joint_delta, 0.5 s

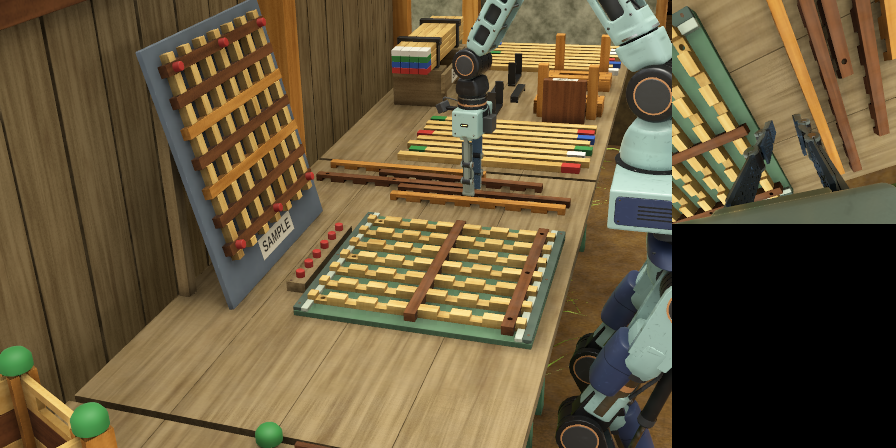R joints 16 29 0 122 1 29 -9, 416 -114 86, -1 0 -100, -15 -99 0, 33. Torso joints 384. Base. Camera 7 1740 873, 34 -84 -42, -94 -35 -6

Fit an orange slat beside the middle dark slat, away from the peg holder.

R580571521390474537368500 B500500500
